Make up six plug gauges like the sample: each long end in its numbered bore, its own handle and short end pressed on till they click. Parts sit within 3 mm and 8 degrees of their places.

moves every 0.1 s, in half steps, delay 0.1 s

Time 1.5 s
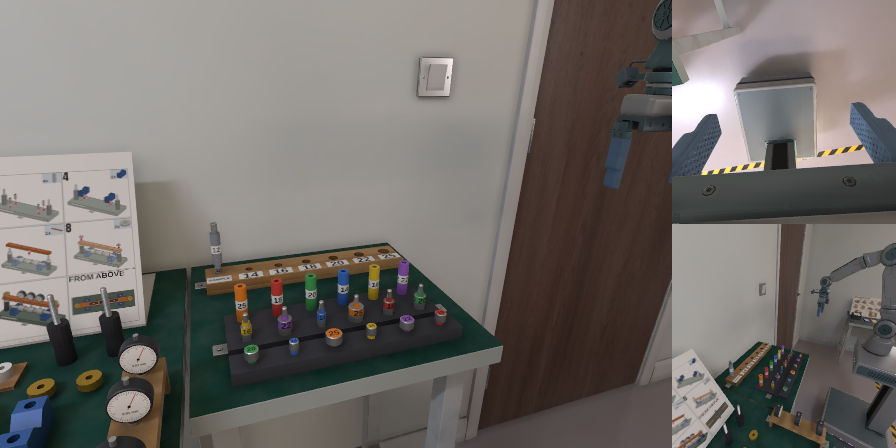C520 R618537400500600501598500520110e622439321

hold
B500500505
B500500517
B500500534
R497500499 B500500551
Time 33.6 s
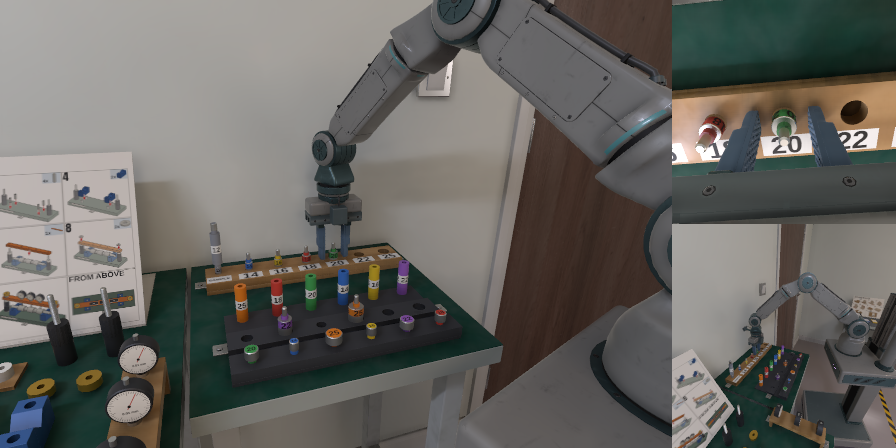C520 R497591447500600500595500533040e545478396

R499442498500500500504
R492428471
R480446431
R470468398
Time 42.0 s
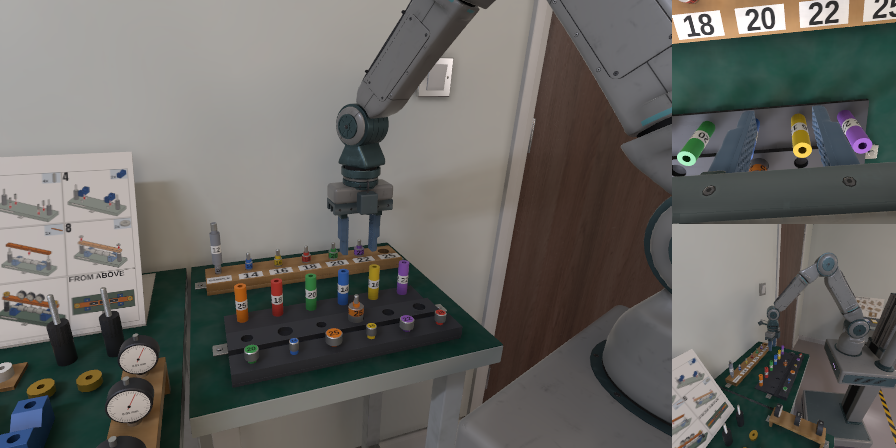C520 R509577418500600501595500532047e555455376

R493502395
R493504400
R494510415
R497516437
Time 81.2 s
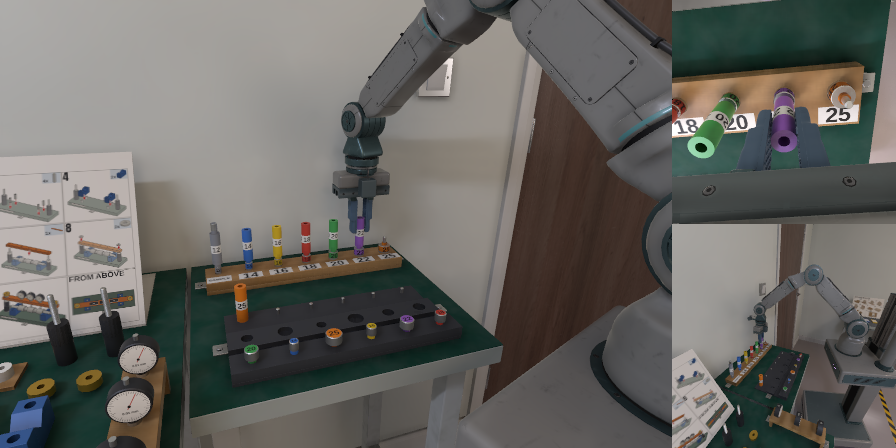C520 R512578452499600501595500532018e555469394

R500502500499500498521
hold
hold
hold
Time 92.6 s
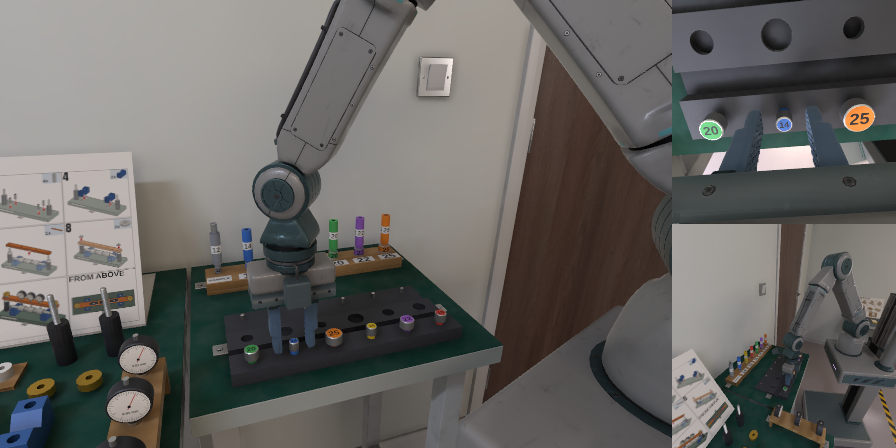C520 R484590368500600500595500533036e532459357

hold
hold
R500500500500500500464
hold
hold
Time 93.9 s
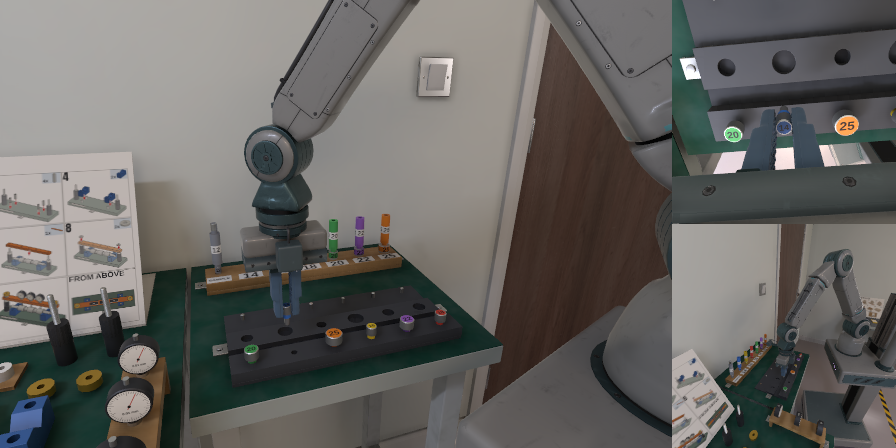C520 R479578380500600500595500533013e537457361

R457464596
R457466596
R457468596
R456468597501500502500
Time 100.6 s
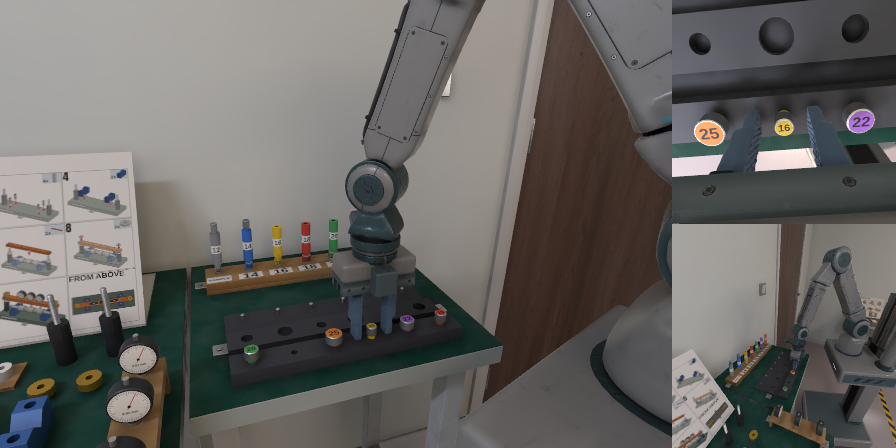C520 R513591378500600500595500532039e546452362

R500500500500500500462
hold
R500500500
hold
hold
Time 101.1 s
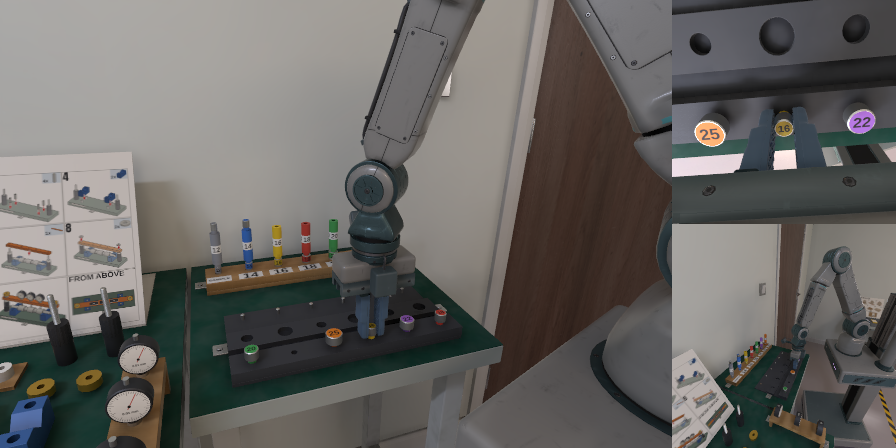C520 R513591378500600500595500532015e546452362

hold
R500484500
R500458500
R487442518
R465444550
R445454576
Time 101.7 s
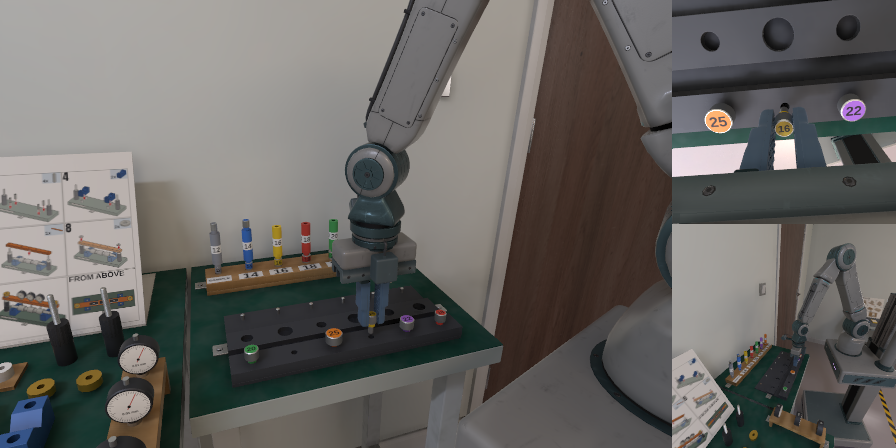C520 R511582380500600500595500533015e552448360

R437462587
R435464588
R435464588
R433466588
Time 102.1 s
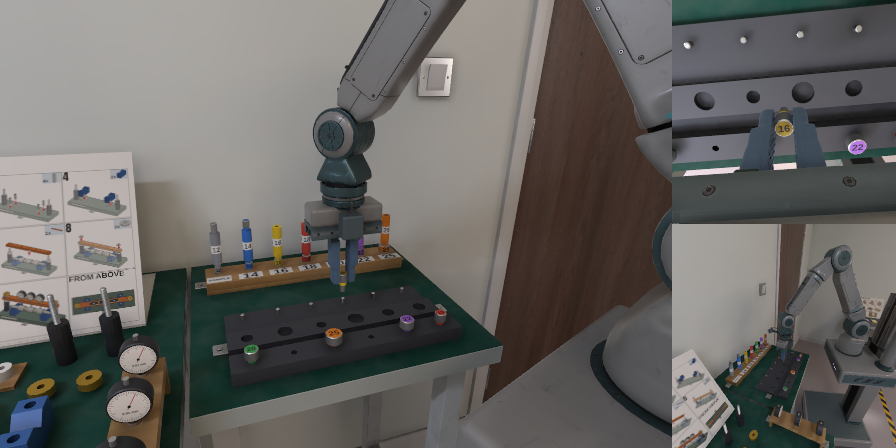C520 R498574397500600500595500533015e549452367

R434466590
R434468590
R434468590e475544547
R435470588501500502500
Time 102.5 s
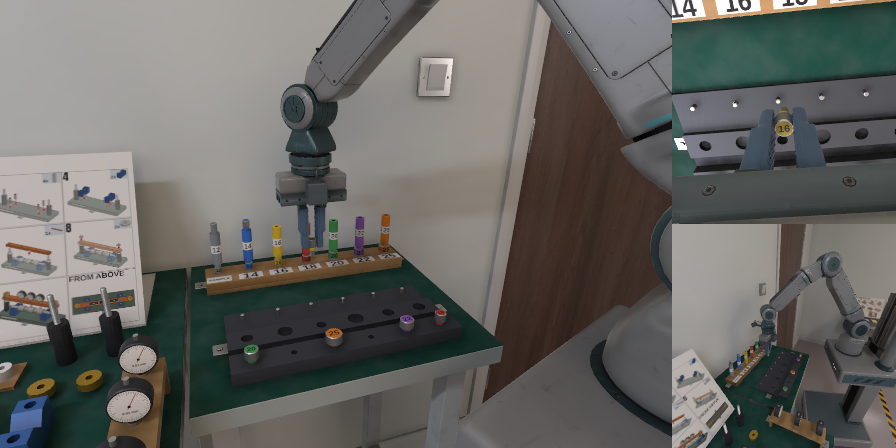C520 R485567415500600500595500533015e544460375

R434472590
R439478583
R447486572
R463498551
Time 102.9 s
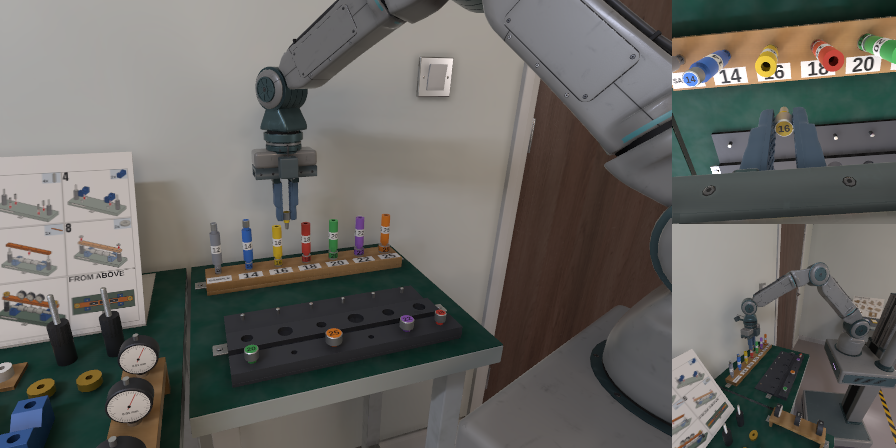C520 R472562432500600500595500533015e537472384

R481508523
R496512505
R502506499
hold
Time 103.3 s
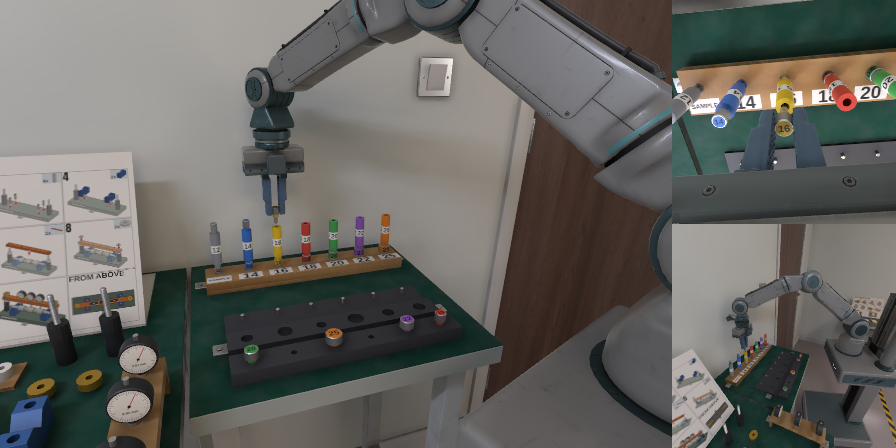C520 R469563437500600500594500533015e534476386

hold
R500500500
hold
R500502500
R500506500
R500514500
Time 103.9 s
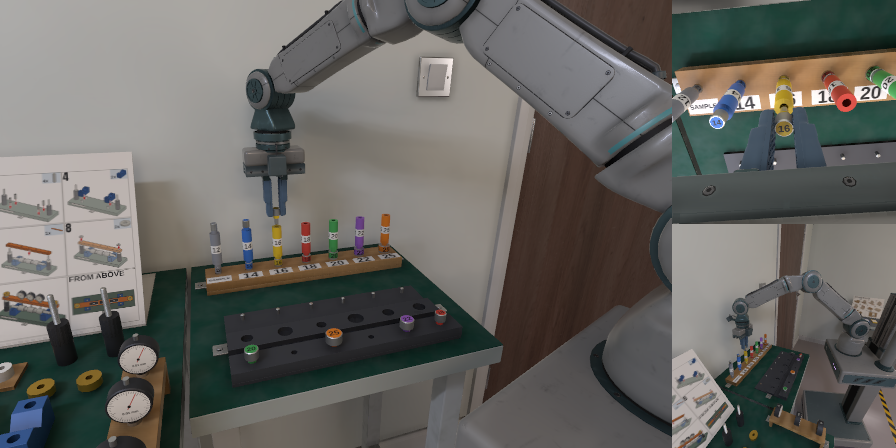C520 R469564437499600500595500533015e534476386

R500518500
R500520500
R502522499
R502526499
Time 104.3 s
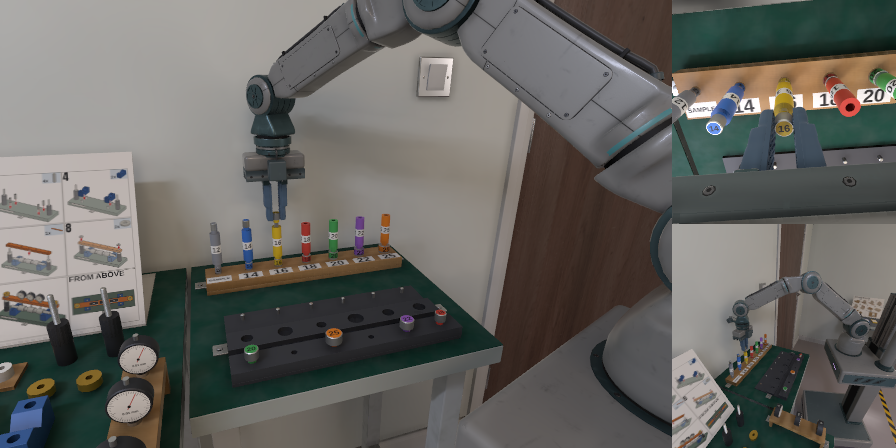C520 R469567437499600500595501533015e534477386

R502526499
R500518500
R500504500
hold
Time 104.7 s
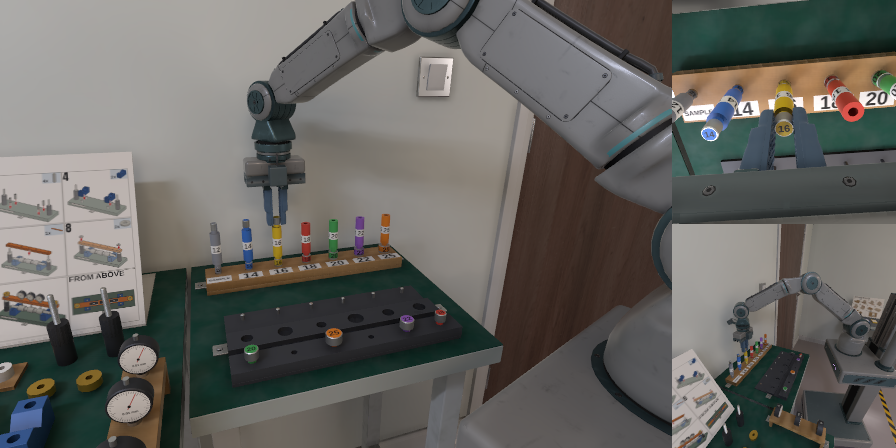C520 R469568437499600500595501533015e534477387

hold
R500500500
hold
hold
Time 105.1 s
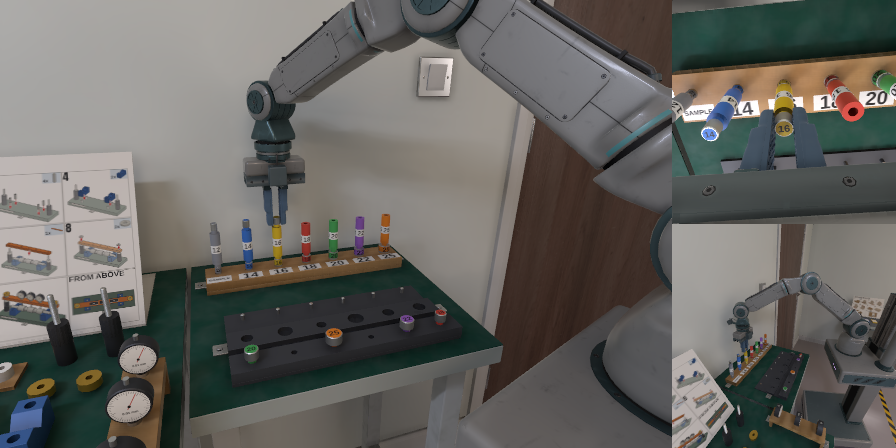C520 R469568437499600500595500533015e534477386

hold
R500500500500500500522
hold
hold
hold
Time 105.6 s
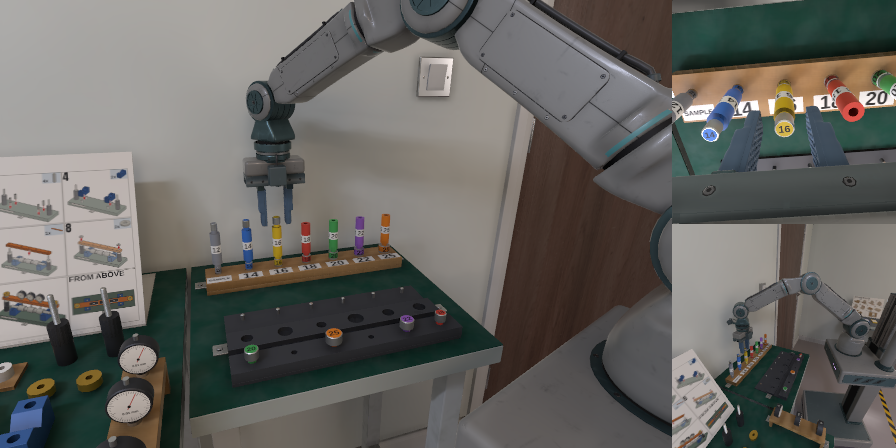C520 R469568437500600500595500533037e534477387

R500498500
R500482500
R504460498500500500504
R532460479
R567480454
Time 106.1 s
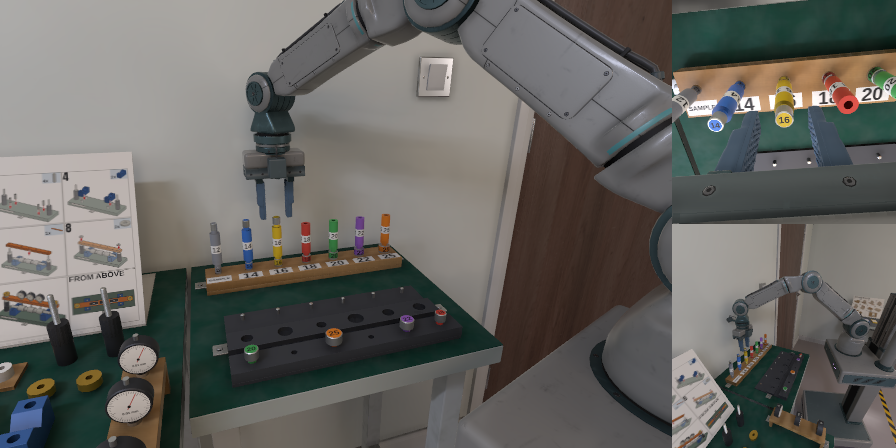C520 R471563436499600500595500533041e536473385

R590502438
R597512434
R597520434
R597522434
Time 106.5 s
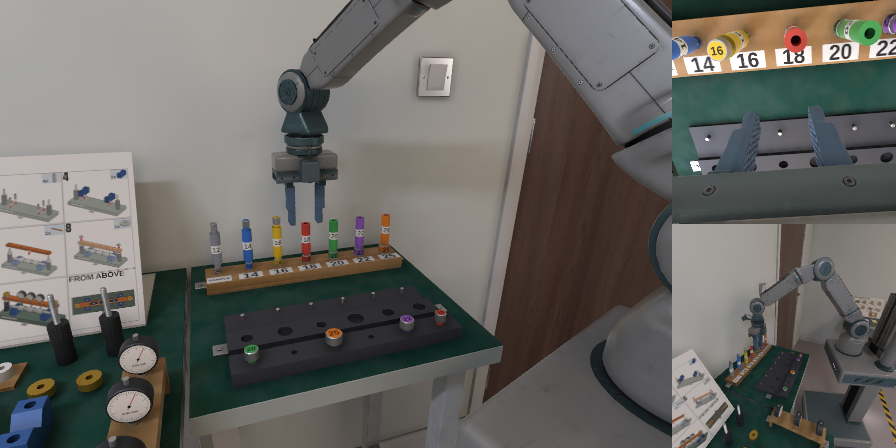C520 R489565423499600501595501533041e547459376

R597524434
R595528435
R595528435
R595528435
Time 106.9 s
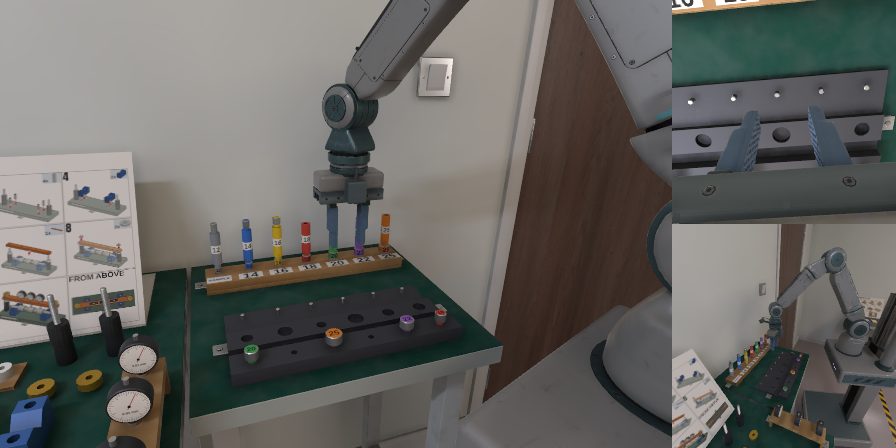C520 R509570411499600501595501532041e557450369

R595528435
R593532436
R593534436
R591534437
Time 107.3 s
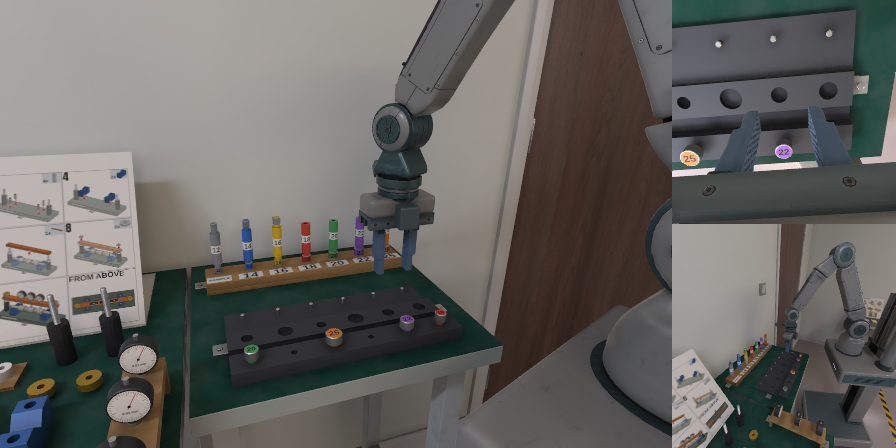C520 R527577398499600501595501533041e564445363

R582534444
R565532455
R540528473
R517522489
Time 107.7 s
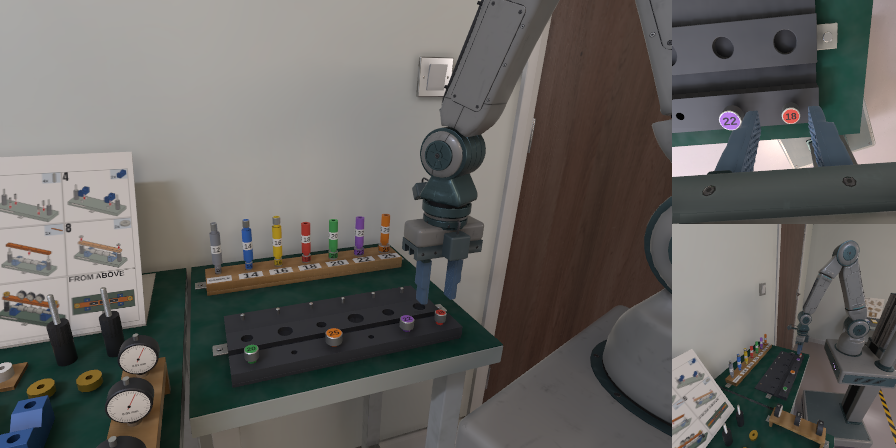C520 R541583389499600501595500532041e566444363

R504514498
hold
hold
R500500500
